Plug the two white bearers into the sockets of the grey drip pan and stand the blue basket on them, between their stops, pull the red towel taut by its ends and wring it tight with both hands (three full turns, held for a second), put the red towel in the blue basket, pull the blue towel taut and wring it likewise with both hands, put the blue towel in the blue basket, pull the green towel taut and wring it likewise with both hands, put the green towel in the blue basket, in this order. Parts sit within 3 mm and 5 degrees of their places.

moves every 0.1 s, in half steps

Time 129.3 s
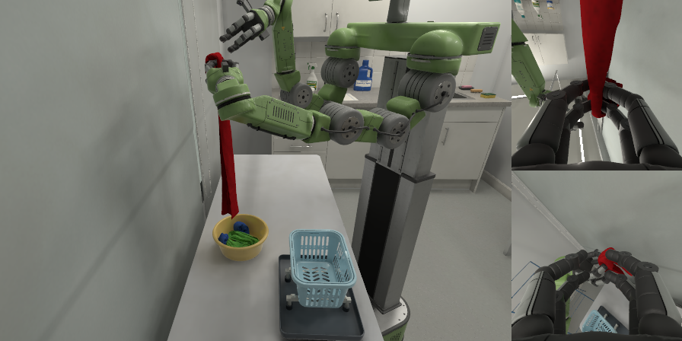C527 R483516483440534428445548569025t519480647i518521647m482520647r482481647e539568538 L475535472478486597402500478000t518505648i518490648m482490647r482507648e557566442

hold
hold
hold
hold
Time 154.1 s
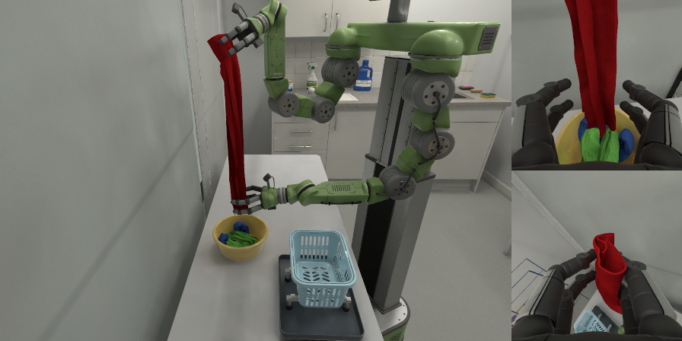C527 R479521486440534427443546568000t520495647i518509648m482508648r482493648e527576536 L482652483402518512514510599075t518545646i518454647m482454647r482546646e620630473

hold
hold
hold
hold
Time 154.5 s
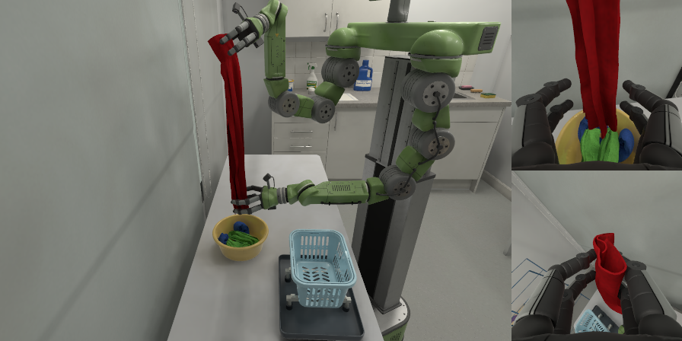C527 R479521486440534427443546568000t520495647i518509648m482508648r482493648e527576536 L482652483402518512514510599075t518545646i518454647m482454647r482546646e620630473

hold
hold
hold
hold
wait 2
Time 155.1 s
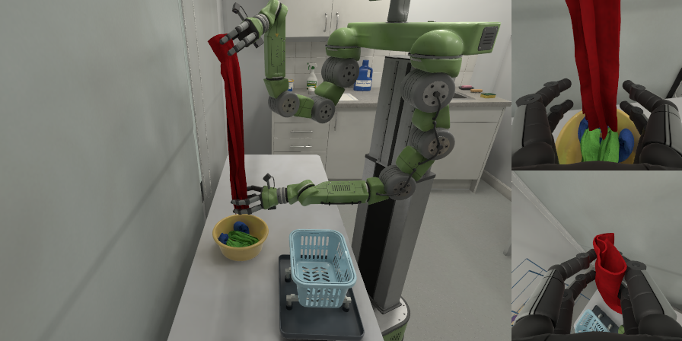C527 R479521486440534427443546568000t520495647i518509648m482508648r482493648e527576536 L482652483402518512514510599075t518545646i518454647m482454647r482546646e620630473

hold
hold
hold
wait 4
Lt500496500i500505500m500505500r500494500
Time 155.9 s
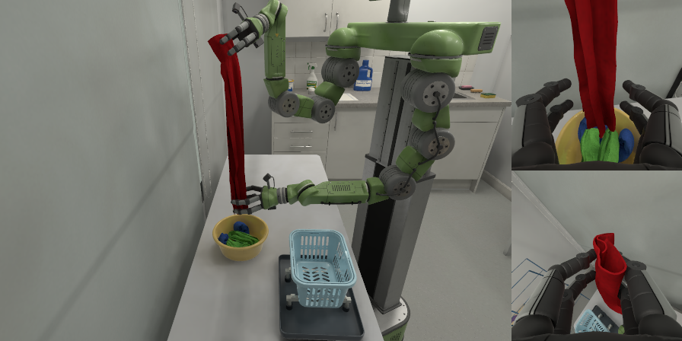C527 R479521486440534427443546568000t520495647i518509648m482508648r482493648e527576536 L482652483402518512514510599075t518545646i518455647m482454647r482546646e620630473

L504498501
L506496502t500495500i500505500m500505500
L506496502t500495500i500505500m500505500r500495500e500494500
L506496502t500495500i500505500m500505500r500495500
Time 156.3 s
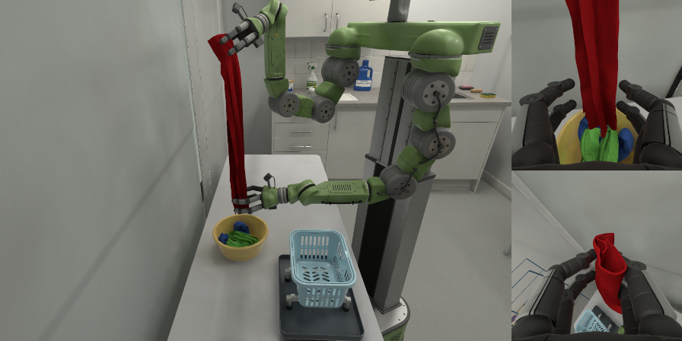C527 R479521486440534427443546568000t520495647i518509648m482508648r482493648e527576536 L483652483402518512514510599064t518540646i518460647m482460647r482540646e621630473

Lt500495500i500505500m500505500r500495500
Lt500495500i500505500m500505500r500495500
Lt500495500i500505500m500505500r500495500
Lt500495500i500505500m500505500r500495500
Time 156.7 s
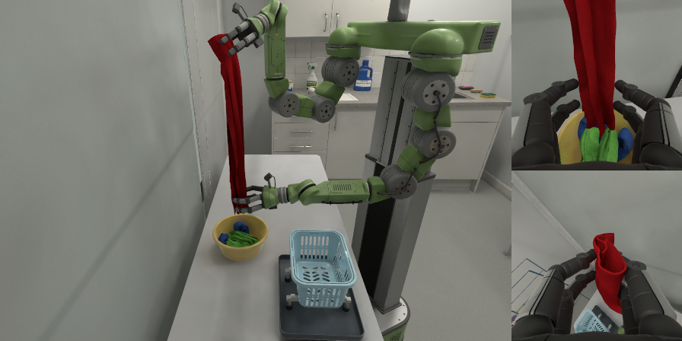C527 R479521486440534427443546568000t520495647i518509648m482508648r482493648e527576536 L483652483402518512514510599052t518534646i518465647m482465647r482535646e621629473

Lt500495500i500505500m500505500r500495500
Lt500495500i500505500m500505500r500496500
Lt500495500i500505500m500505500r500496500
Lt500495500i500505500m500505500r500496500
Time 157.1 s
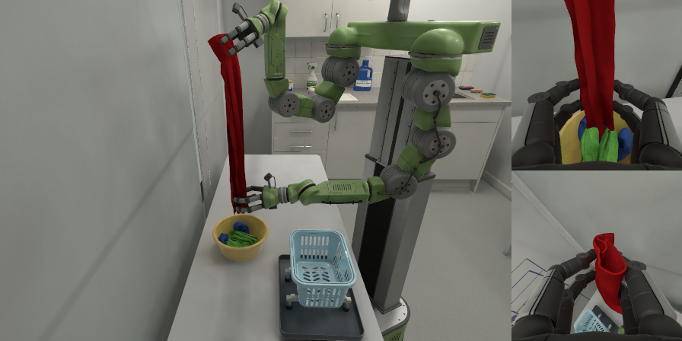C527 R479521486440534427443546568000t520495647i518509648m482508648r482493648e527576536 L483652483402518512514510599039t518527646i518472647m482472647r482529646e621629473

Lt500495500i500505500m500505500r500496500
Lt500495500i500505500m500505500r500496500
Lt500495500i500505500m500505500r500496500
Lt500495500i500505500m500505500r500496500
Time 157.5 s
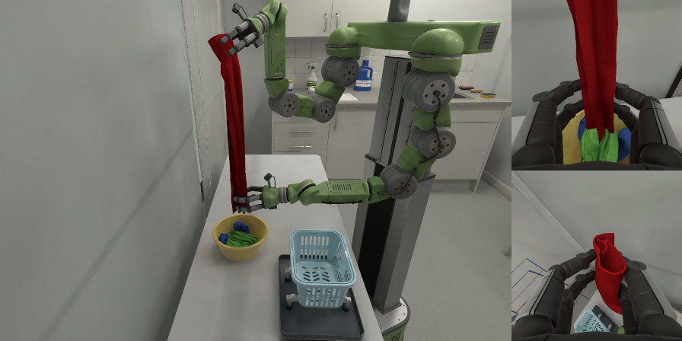C527 R479521486440534427443546568000t520495647i518509648m482508648r482493648e527576536 L483652483402518512514510599027t518521646i518477647m482477647r482524646e621629473

Lt500495500i500505500m500505500r500496500
Lt500495500i500505500m500505500r500496500
Lt500495500i500505500m500505500r500496500
Lt500495500i500505500m500505500r500496500
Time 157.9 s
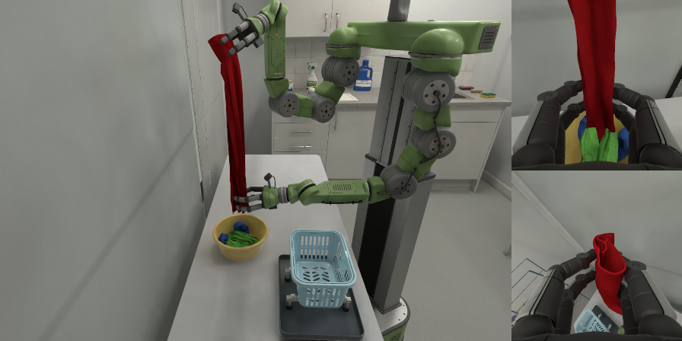C527 R479521486440534427443546568000t520495647i518509648m482508648r482493648e527576536 L483652483402518512514510599016t518515646i518483647m482483647r482520646e621629473

Lt500495500i500505500m500505500r500496500
Lt500495500i500505500m500505500r500496500
Lt500495500i500505500m500505500r500496500
Lt500495500i500505500m500505500r500496500
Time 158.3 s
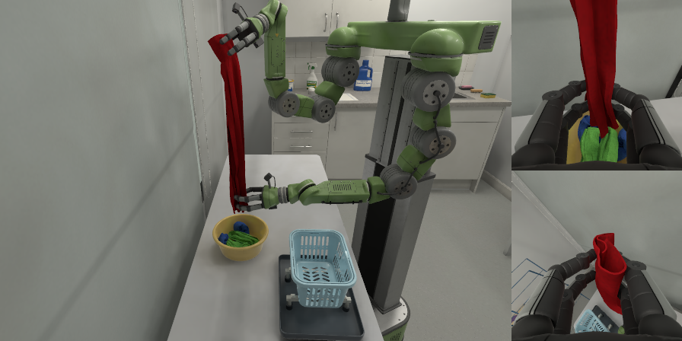C527 R479521486440534427443546568000t520495647i518509648m482508648r482493648e527576536 L483652483402518512514510599004t518508647i518488647m482488647r482516646e621629473

Lt500495500i500505500m500505500r500496500
Lt500495500i500506500m500506500r500496500
Lt500495500i500507500m500506500r500496501
Lt500494500i500508499m500506500r500496501
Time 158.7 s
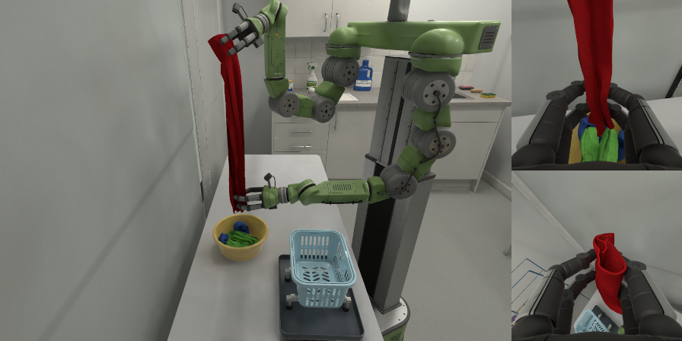C527 R479521486440534427443546568000t520495647i518509648m482508648r482493648e527576536 L483652483402518512514510599001t518506648i518490649m482494647r482512647e621629473

Lt500497499i500504498m500506500r500495500
Lr500493499
Lm500505499r500492499
Lr500491498
Lt500491496i500512495m500513494r500488495
Lt500477487i500533481m500534478r500468480
Lt500465475i500548462m500548458r500453461
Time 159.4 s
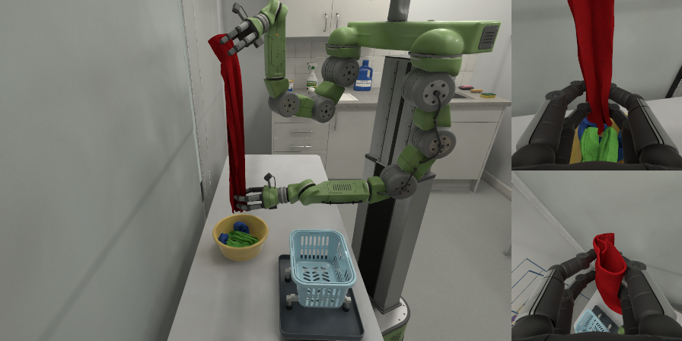C527 R479521486440534427443546568000t520495647i518509648m482508648r482493648e527576536 L483652483402518512514510599000t518504647i518490648m482495648r482510648e621629473

Lt500461469i500552453m500552449r500448452
Lt500462470r500448454
Li500552454m500551450
hold
R502500501 L504498501
R490502511497498497500 L518500504500502500500
R475508523491496495500e490510537 L536504506498504499500
R457516546486494491500e497518564 L563506507498506499500
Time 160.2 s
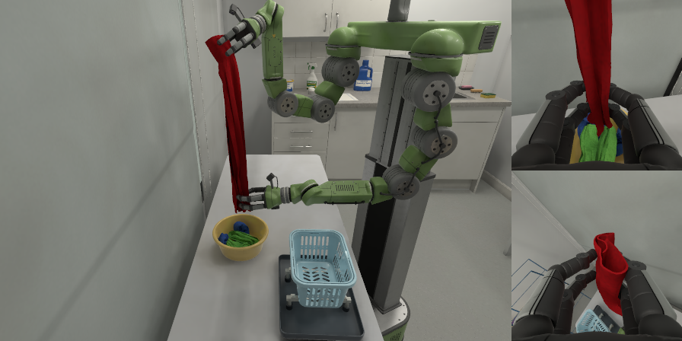C527 R476522488442534426443549566000t520495647i518509648m482508648r482493648e526577540 L487652483403518513515510598000t518504647i518490648m482495648r482510648e624630473

R441526567479494487500e490526579 L586506508496508501500e579504498
R434536581475496481500 L599500508493508502500
R433544585472500476500 L599490507492506504500
R437552586473502474500 L594486503494504504500
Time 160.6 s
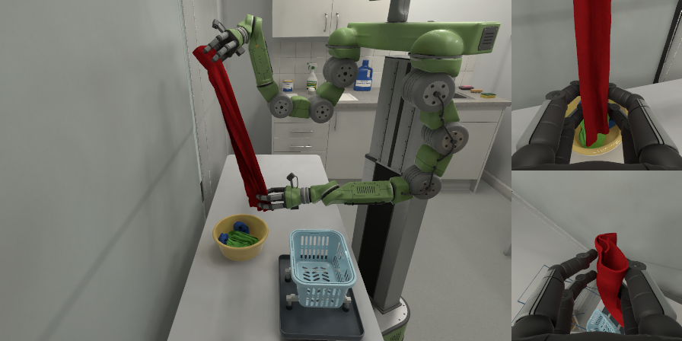C527 R463530504448528419450567555000t519494647i518509648m482508648r482493648e524583557 L506653485403519517520515597000t518504647i518490648m482495648r482510648e643630473

R442558584473504474500 L589480499498504506500
R447564581472506471500 L585474499504502506500
R453570581472506469500 L578470499511500504500
R459574581475506468500 L572466499520498503500
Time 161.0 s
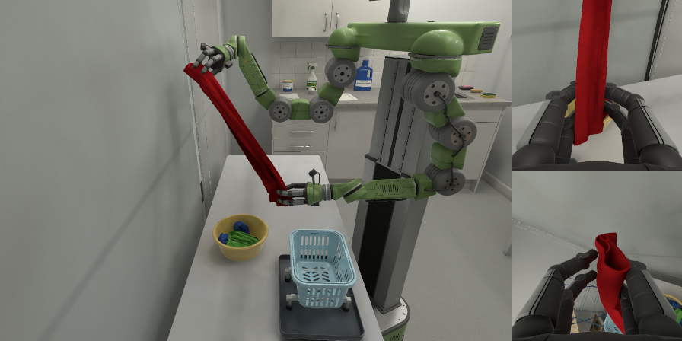C527 R451544522451522416468585541000t519494647i518509648m482508648r482493648e527592569 L524647485403516519521513597000t518504647i518490648m482495648r482510648e661626473

R465580579477506469500 L566464499531496502500
R472586575478506467500e515540535 L558462499546494501500e535484502
R477590573478504467500 L552462497561492500500e549476506
R485590569479502469500 L544460494581492498500
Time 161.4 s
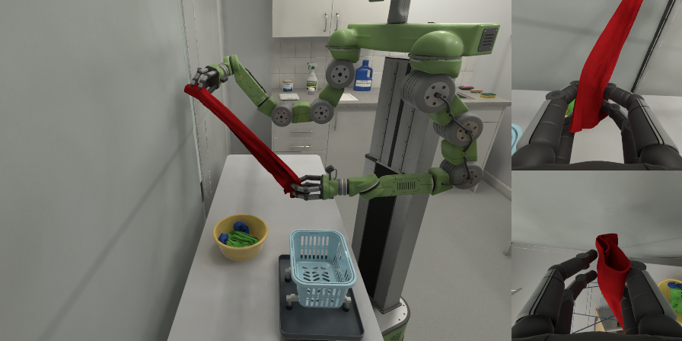C527 R444562538453519414491596526000t519494647i518509648m482508648r482493648e531599577 L536640484402510519517482597000t518504647i518490648m482495648r482510648e673621474

R492592565479500469500 L538456494599492496500
R501588558480500472500 L529458491607492497500
R507580549483498475500 L521462488611492496500m500551451
R510572539486496478500 L515466486614494495500
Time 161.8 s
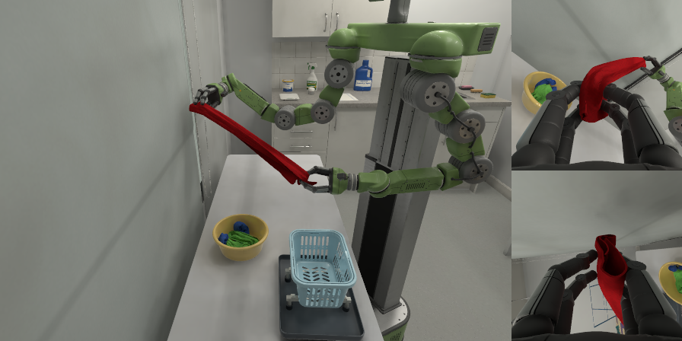C527 R443579550456515411509599513000t519495647i518509648m482508648r482493648e535605582 L542631483402501518512427567000t518505647i518490648m482496648r482510648e680617475

R510566533488496481500 L512470485616498495500
R509560529489498483500 L510472484616500495500
R510556527490498486500 L508474484615500497500
R511550525490498486500 L506478483615502497500t502462470
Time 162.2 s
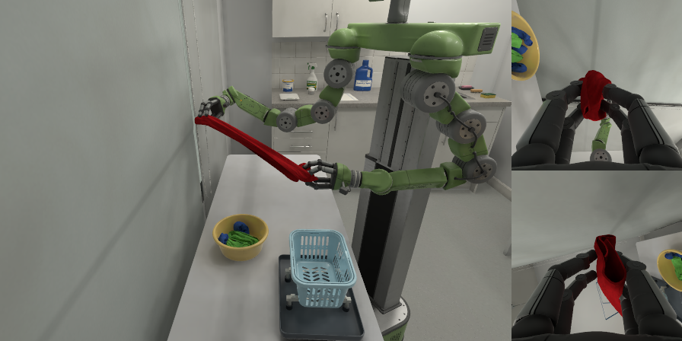C527 R445595557461512409524597503000t518495647i518509648m482508648r482493648e538608584 L543624481401490513507402481000t517505647i518490648m482496648r482510648e681616473

R509546522490496486500 L506480481615504497500
R506542521492498487500 L506482483615506497500
R504540520494498487500 L503484484615508497500
R502540520494498487500 L503484484613508497500
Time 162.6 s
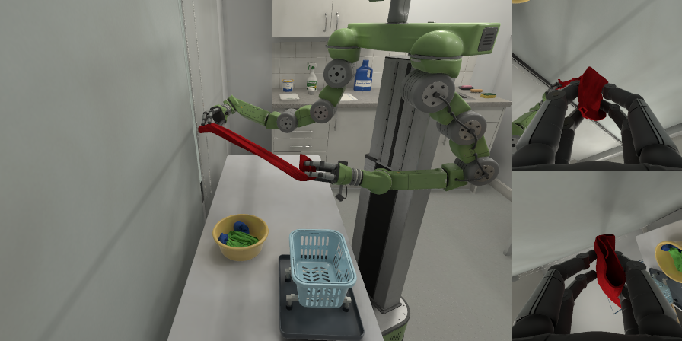C527 R446604561463510408532595497000t518495647i518509648m482508648r482493648e538610586 L543620479402485508503440420000t517504647i518490647m482496648r482510648e681616471

R500536517494500487500 L503486486613510497500
R499534516496500488500 L502488488613510497500
R497534514496500488500 L501490492614512499500
R495532513496502486500 L499490496614512499500
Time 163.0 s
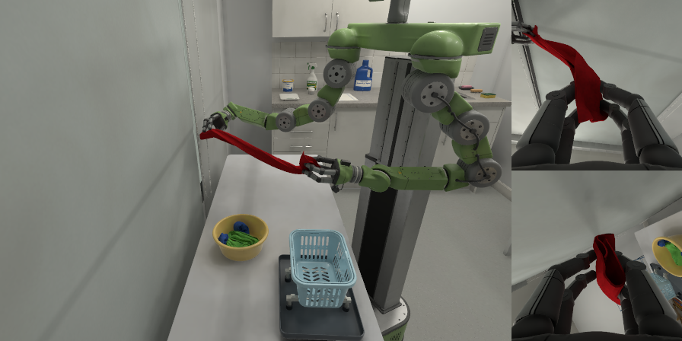C527 R446613565464508407541591493000t518495647i518509648m482508648r482493648e537609588 L543616477402482502495518402000t517504647i518490647m482496648r482510648e680616466

R495532513496502486500 L498492495613514497500
R494528511498502489500e494492506 L494494498613514497500e492506480
R495528509498502489500e489494509 L494494500613512497500
R493526508498500489500e487492508 L490496503613512497500
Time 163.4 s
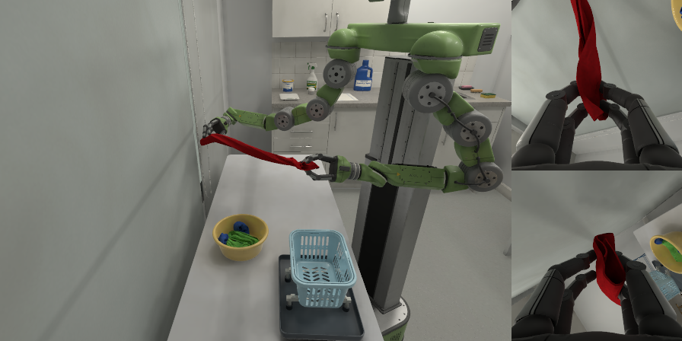C527 R445621568463509407550586488000t518495647i518509648m482508648r482493648e535608590 L541614477401485497487589456000t517504647i518490647m482496648r482510648e678616461

R493526508498502489500e487494508 L490498505614512495500
R495526509498502489500 L487500506614510495500e480510485
R496522507498502489500 L487498508615508493500e479512487
R496522507498502489500 L484498509615506493500e476512490
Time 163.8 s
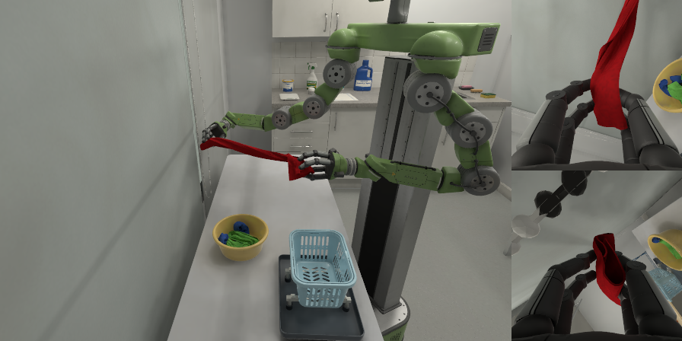C527 R443627570463509407557581485000t518495647i518509648m482508648r482493648e533607592 L538615478400492494491593537000t517504647i518490647m482496648r482510648e674618458

R496520507497504490500 L484498509615502491500e473510497
R494518504496504494500 L481498506613500490500e472512503
R496518505494504494500 L479494506614496488500e469514510
R496514505493504496500 L478492503614492488500e464516517
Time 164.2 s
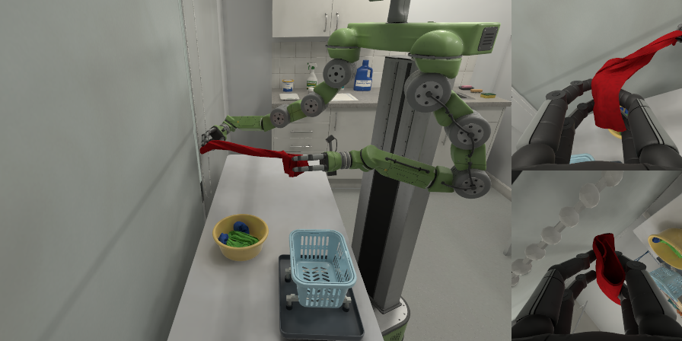C527 R442632571462508408561577481000t518495647i518509648m482508648r482493648e531606593 L533614480400505493495536593000t517505647i518490647m482496648r482510648e668621458

R497514503492504499500 L477490500613488486500e460520524
R497510501491504501500 L474484495613484486500e453520532
R497508501489506502500 L475480493613482484500e447520537
R498506499488506504500 L474478489613478484500e438520538
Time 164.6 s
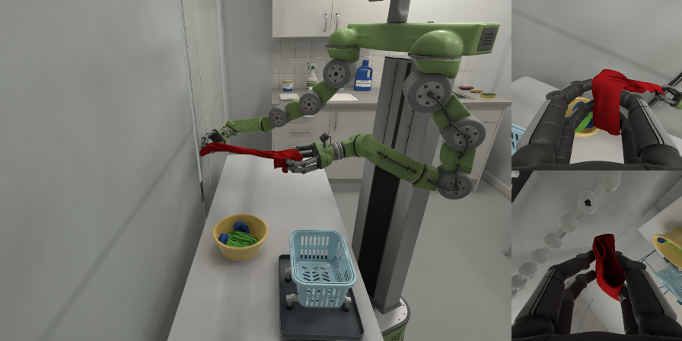C527 R441635572459501409561575474000t518495647i518509648m482508648r482493648e529606594 L527612480403522493484459590000t516505647i518490647m482496648r482510648e658625464

R499506497489506507500e493494502 L475478485611474483500e430518537
R500502494491506508500 L476480479610470483500e424514535
R501500492490506509500 L477480475608466480500
R502498488490506509500 L481484470606460479500
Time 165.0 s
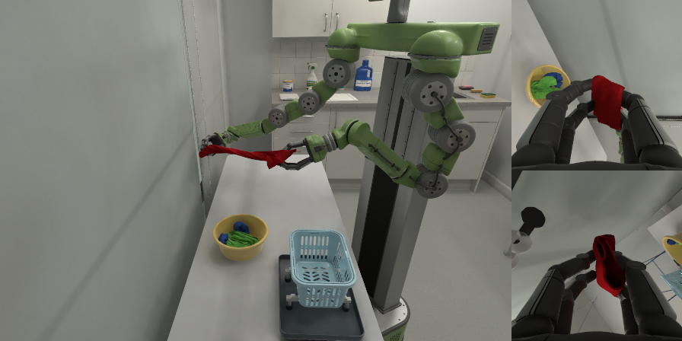C527 R440636570455493411555576466000t518495647i518509648m482508648r482493648e529606593 L521610477408539499462412529000t515505647i518490647m482496648r482510648e643628472

R503498486492504510500 L484486465603456476500
R505498485494504511500 L486488459601452476500
R503494484494502511500 L487488458600448475500
R506496481494502511500 L490490454598444474500
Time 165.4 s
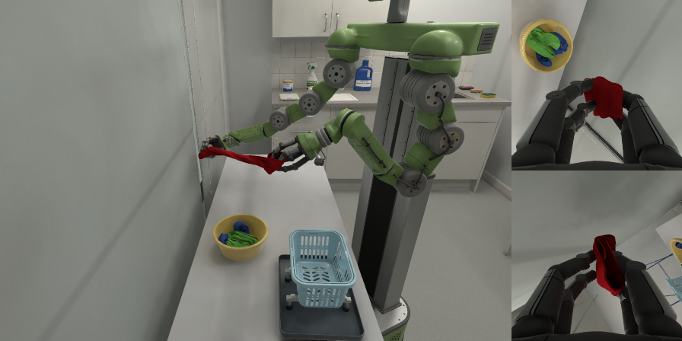C527 R440636567454485412549578461000t518495647i518509648m482508648r482493648e530608591 L517608471416554506451428451000t515504647i518490647m482496648r482510648e626627473

R506492481495502513500 L492490451594440471500
R508494477495502513500 L493488447593438470500
R508492477497502514500 L494486445590436472500
R510492476497502514500 L494488439589432469500
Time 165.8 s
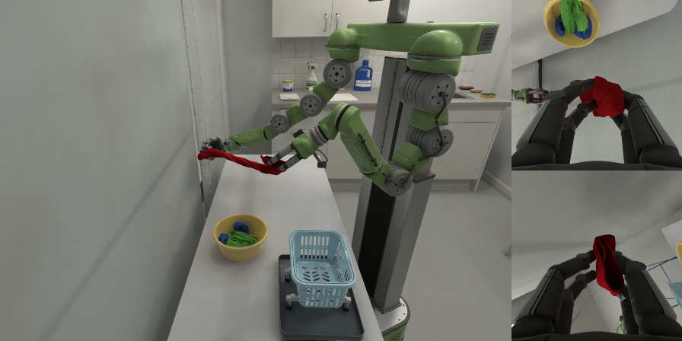C527 R441636563454480413542581459000t518495647i518509648m482508648r482493648e532611588 L515607463424563512469480407000t515504647i518490647m482496648r482510648e612624469

R510492476497502514500 L494488439582434469500
R508492484 L499490455553454480500
R504492495501500504500 L501494477520480492500
R504494501 L505496491503494497500
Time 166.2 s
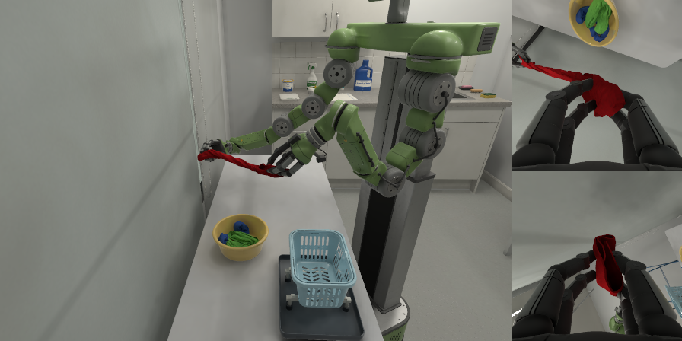C527 R442635558455476414536583458000t518495647i518509648m482508648r482493648e534614585 L514606454430569517506529405000t515504647i518490647m482496648r482510648e604621463

hold
hold
hold
hold
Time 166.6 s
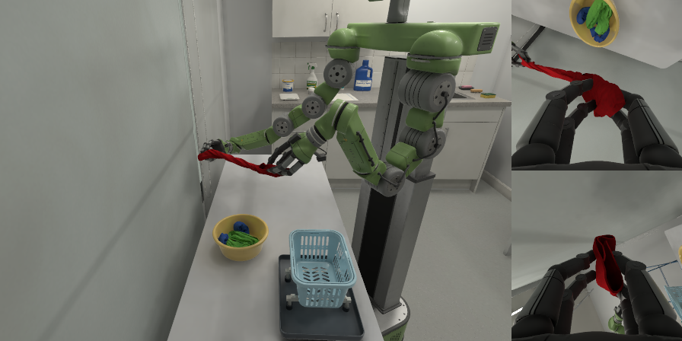C527 R443635559455476414536584458000t518495647i518509648m482508648r482493648e534614585 L514606454430569517507530405000t515504647i518490647m482496648r482510648e604621463

R504494495501500503500 L501498479511488493500
R508494490504498506500 L498496468527474488500
R513492481509496511500 L494494449544458481500
R516490472514494520500 L492494432560444474500
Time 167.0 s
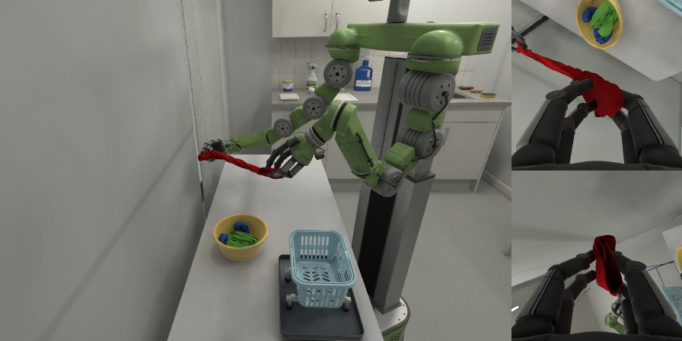C527 R444635556457477413533586461000t518495647i518509648m482508648r482493648e535615584 L513606449433571519524546414000t515504647i518490647m482496648r482510648e601619460

R519490462523494527500 L489494420571432467500
R521488458530494536500 L487494413574426464500
R524488455537494547500 L488492411574424462500
R527488452542494557500 L487490413574422462500
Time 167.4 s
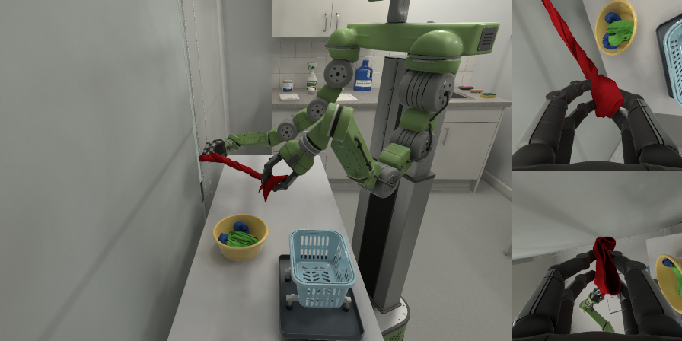C527 R447634549463485408516596478000t518495647i518509648m482508648r482493648e539618580 L510606436439575525565565461000t515505647i518490647m482496648r482510648e592612448

R529488446549494567500 L486490413572420461500
R531488441552494577500 L486490413569420460500
R533486435554494588500 L485488414565422459500
R538486433555494597500 L482486416560424459500
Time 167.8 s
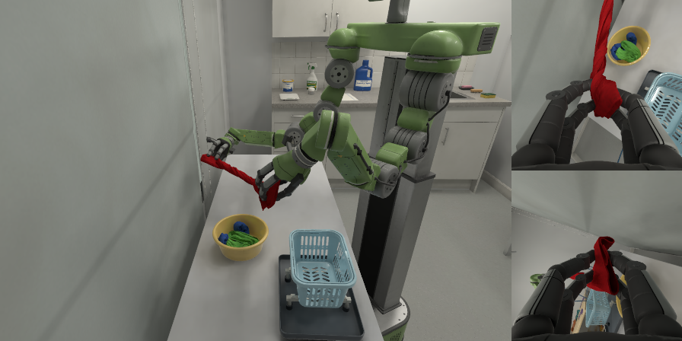C527 R454632535470504405459589517000t518495646i518509648m482508648r482492648e547623574 L506604417446577534582538543000t515505647i518490647m482496648r482510648e585604436

R542484432552496600500 L484484418551430463500i500551455
R547484431549498604500 L484482418543436466500
R553484432546502605500 L484480418533442471500
R561484432544506606500 L484476418522450474500
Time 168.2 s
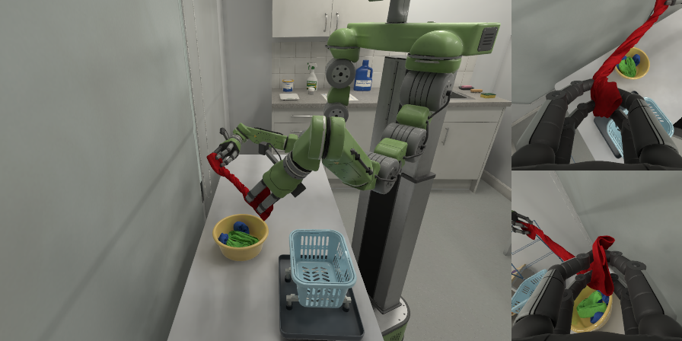C527 R462630519462514408413529540000t518495646i518509648m482507648r482492648e562629566 L501602401450579536557498582000t515505647i518491647m482496648r482510648e579593425

R566484436546508605500 L485476421511460480500
R569486439550510602500 L484476423501468484500
R569488447555512597500 L484480431493476489500
R568488456562512595500 L483482439488484492500
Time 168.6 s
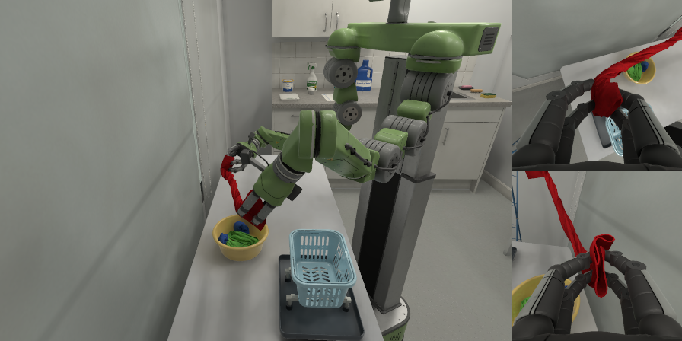C527 R476627505446512417424451542000t519495646i518509648m482507648r482492648e585633563 L497599386454584530538489592000t514505647i518491647m482496648r482510648e574581418

R566488468567510593500 L481486449485490495500
R565490478573508589500 L483486456482494496500
R562492485576506585500 L487488464482498496500
R560494493579502584500 L491488471484500497500
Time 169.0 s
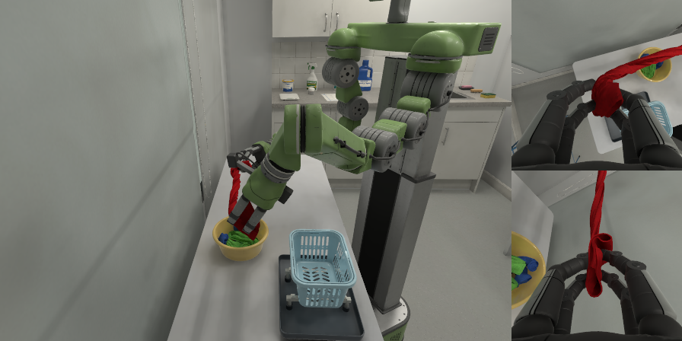C527 R488624498433513427475403506000t519495646i518509648m482508648r482493648e602632568 L492598378457588521536496593000t514506647i518492647m482496648r482510648e570573416

R559498501582500581500 L494490479486502497500
R557500507583498579500 L498492482490502499500
R554502510585496578500 L499492485492502497500
R550502513586496576500 L502492488493502496500
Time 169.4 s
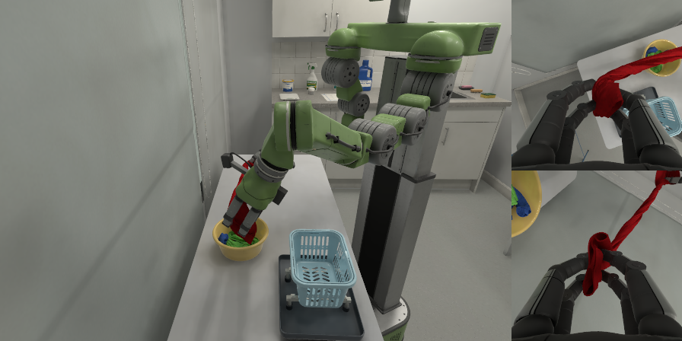C527 R499624498427514433531419450000t519495646i518510648m482508648r482493648e611629577 L491598376460590517541501591000t514506647i518492647m482496648r482510648e568568416

R547504516585494573500 L504494495495502496500
R542506519585492573500 L505496498499502497500
R539506522587492574500 L507496498501502496500
R535504521587492572500 L509496499502502494500
